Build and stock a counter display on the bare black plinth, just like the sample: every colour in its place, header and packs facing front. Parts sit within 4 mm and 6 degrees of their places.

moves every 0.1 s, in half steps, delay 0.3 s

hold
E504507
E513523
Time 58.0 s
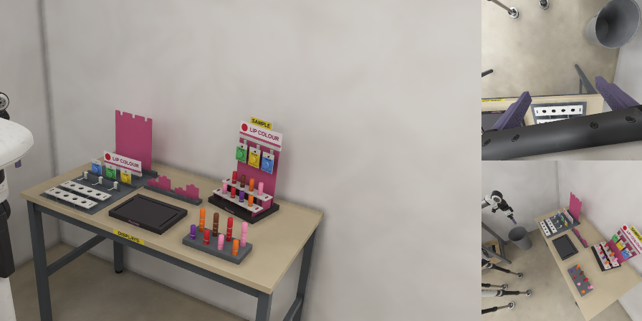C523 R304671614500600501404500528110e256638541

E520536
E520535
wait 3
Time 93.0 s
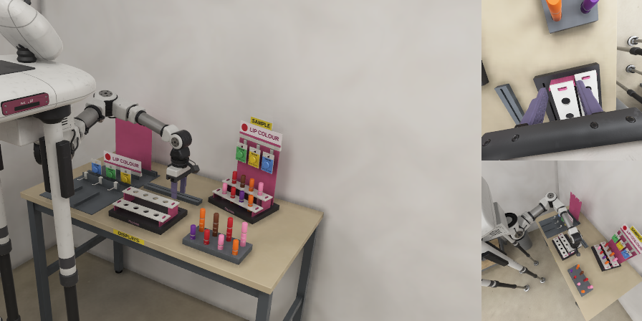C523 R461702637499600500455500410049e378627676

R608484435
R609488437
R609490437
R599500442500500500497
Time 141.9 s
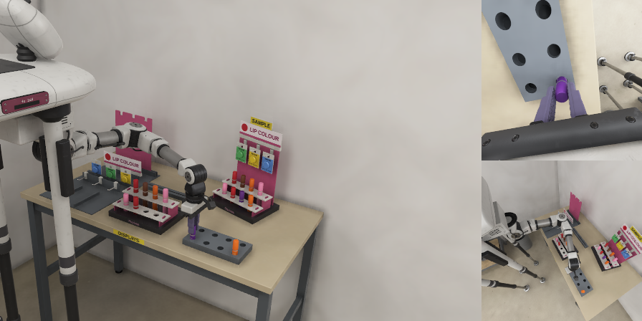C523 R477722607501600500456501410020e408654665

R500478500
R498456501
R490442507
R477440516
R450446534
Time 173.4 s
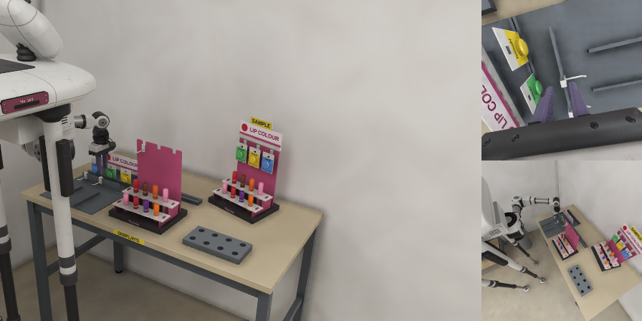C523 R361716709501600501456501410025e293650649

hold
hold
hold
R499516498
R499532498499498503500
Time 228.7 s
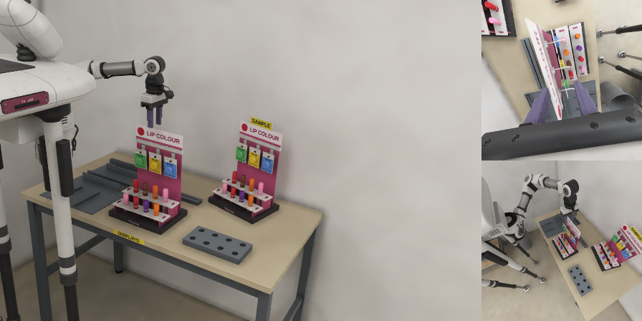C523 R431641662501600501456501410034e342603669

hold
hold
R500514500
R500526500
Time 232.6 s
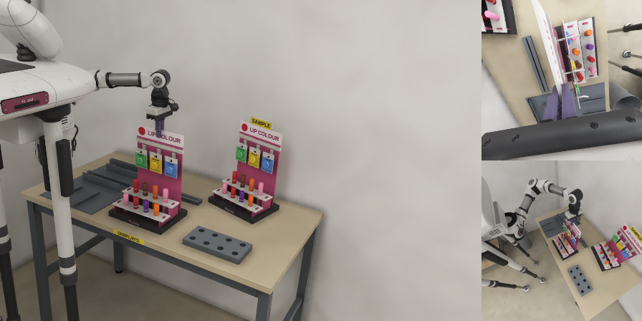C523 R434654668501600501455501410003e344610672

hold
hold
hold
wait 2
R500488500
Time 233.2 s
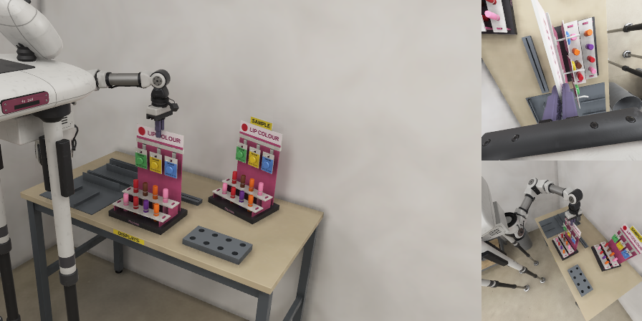C523 R434654668501600501455501410011e344610672

R500468500
R500450500
R498440496
R492446484500500500520
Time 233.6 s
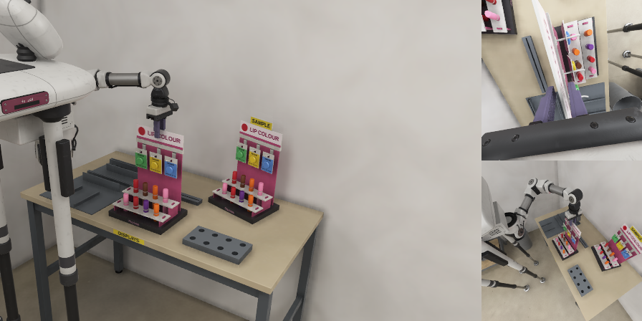C523 R434653668501600500455501410022e344609672

R481458462
R470468444500500500540
R463470429500500500540
R466472432500500500540
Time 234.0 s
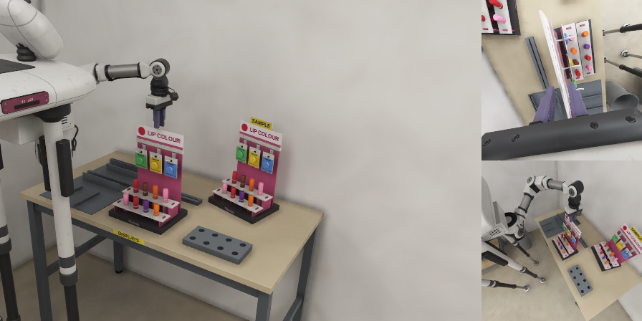C523 R433642667501600501455501410022e344605670

R473478446499500503540
R483488466499500503528
R493496486
hold
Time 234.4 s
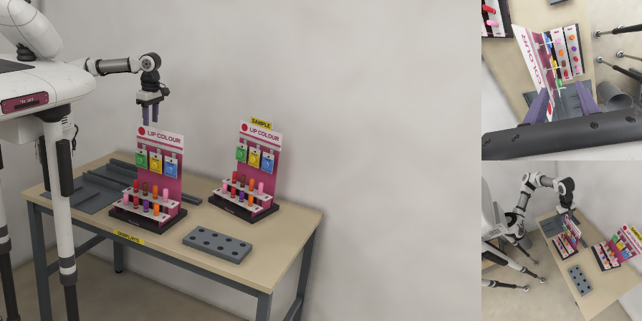C523 R426636654501600501455502411052e339600666

hold
hold
hold
hold
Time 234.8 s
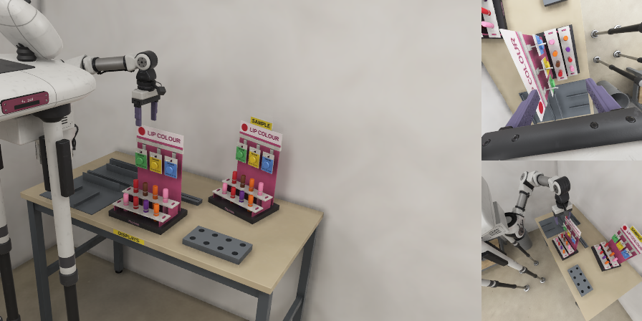C523 R424634649500600501455501411080e338599665

hold
hold
hold
hold
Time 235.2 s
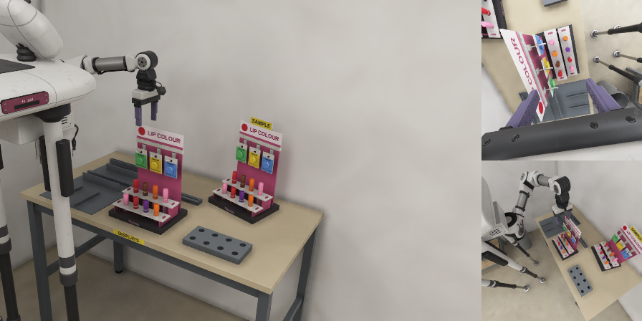C523 R424634649500600501455501411080e338599665

hold
hold
hold
hold
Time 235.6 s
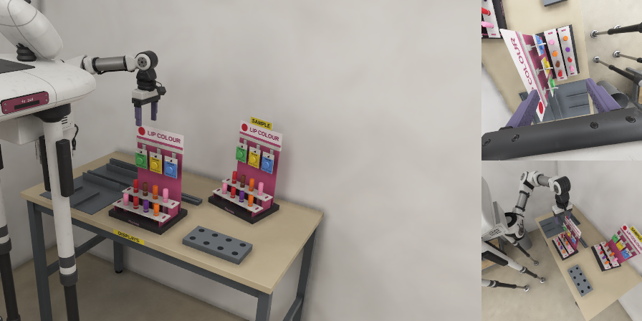C523 R424634650500600501455501411080e338599665

done
